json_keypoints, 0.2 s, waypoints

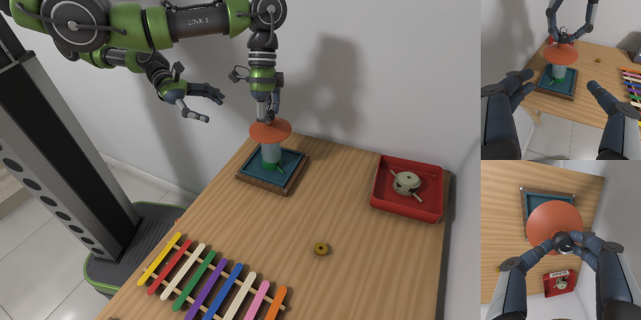R 676 43 205, 3 24 -97, 12 96 24, 21, tips 0 -19 144, 12 21 146, -12 19 146. L 512 64 207, 91 -10 -41, -11 -99 1, 82, tips 0 50 145, 12 -49 147, -12 -49 146. Base. Camera 789 -534 606, -25 69 -68, 97 23 -13
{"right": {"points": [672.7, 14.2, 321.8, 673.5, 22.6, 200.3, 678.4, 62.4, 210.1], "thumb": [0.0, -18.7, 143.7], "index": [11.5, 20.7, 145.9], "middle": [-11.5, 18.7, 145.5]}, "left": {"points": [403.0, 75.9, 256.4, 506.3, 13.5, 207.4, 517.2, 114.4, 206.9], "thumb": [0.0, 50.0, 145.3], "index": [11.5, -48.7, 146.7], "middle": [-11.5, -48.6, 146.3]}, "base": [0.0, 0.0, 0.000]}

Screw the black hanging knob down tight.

{"right": {"points": [657.2, 20.9, 321.9, 665.9, 33.5, 202.1, 681.1, 54.5, 208.4], "thumb": [0.0, 7.5, 131.0], "index": [11.5, -3.8, 135.9], "middle": [-11.5, -2.4, 137.1]}, "left": {"points": [403.0, 76.2, 256.2, 506.4, 13.6, 207.3, 517.3, 114.8, 206.8], "thumb": [0.0, 50.2, 145.2], "index": [11.5, -49.1, 146.7], "middle": [-11.5, -49.0, 146.3]}, "base": [-0.7, 0.5, 0.000]}
